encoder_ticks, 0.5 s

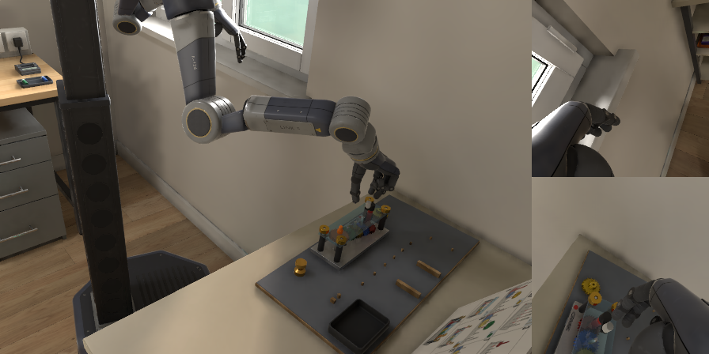R joints 72 26 -24 76 41 -80 -57, 415 -505 139, -1 0 -100, 99 15 -1, 40, tips 15 20 124, 24 74 126, 6 74 125, -10 40 66, -22 39 59. L joints -92 -39 77 137 34 -93 20, 315 177 253, -16 6 -98, -93 34 17, 96, tips 15 12 123, 21 -106 124, 4 -106 125, -13 -107 122, -28 -104 102. Torso joints 733. Base. Camera -163 -1142 671, 39 76 -53, 91 -41 8
2862,2344,1779,2915,2513,1139,1402,40,15,20,124,24,74,126,6,74,125,-10,40,66,-22,39,59,1005,1603,2926,3604,2437,993,2273,96,15,12,123,21,-106,124,4,-106,125,-13,-107,122,-28,-104,102,733,0,0,2048

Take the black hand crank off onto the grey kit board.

2815,2413,1763,2808,2576,1131,1302,40,15,20,124,24,74,126,6,74,125,-10,40,66,-21,39,59,1006,1603,2925,3606,2436,993,2274,96,15,12,123,21,-106,124,4,-106,125,-13,-107,122,-28,-104,102,733,0,0,2048
